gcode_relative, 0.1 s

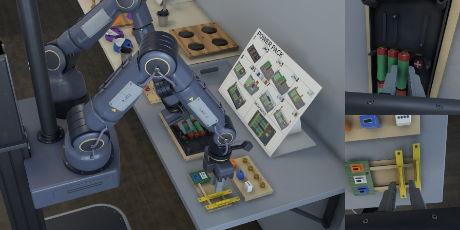R 406 -359 67, 0 0 -100, -2 -100 0, 22. L 446 -39 28, 37 -1 -93, -93 1 -37, 17. Base. Camera -120 -1261 1169, 30 72 -63, 93 -37 2

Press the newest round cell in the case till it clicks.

T2 G91 G1 X0.0 Y0.0 Z0.0 A0.0 B0.0 C0.0 S32.2
